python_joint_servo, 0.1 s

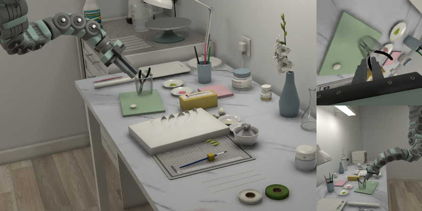R joints -22 3 -24 23 -78 -24 81, 594 205 117, 59 -28 -76, 74 57 36, 14. Torso joints 511. Base. Camera 42 -1822 829, 28 88 -38, 94 -33 -7
arm.servo_j([-0.387, 0.052, -0.427, 0.404, -1.369, -0.419, 1.417])
arm.gripper.move(0.014)
torso.move(0.511)
base.move(0.000, 0.000, 0.000)

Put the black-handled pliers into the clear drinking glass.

arm.servo_j([-0.408, 0.052, -0.432, 0.411, -1.381, -0.425, 1.406])
arm.gripper.move(0.026)
